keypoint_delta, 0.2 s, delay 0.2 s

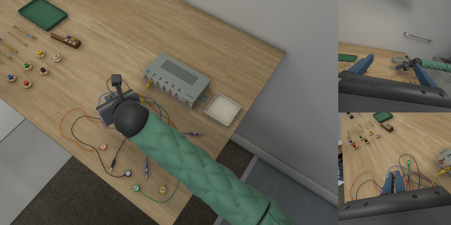R -169 677 407, -44 62 65, 83 0 56, 6. L -505 390 253, 76 8 64, 64 -5 -76, 110. Camera 734, 1 88 47, 100 -1 0

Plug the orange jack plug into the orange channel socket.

R510499485557501534553500516 L500500500500500500500500500
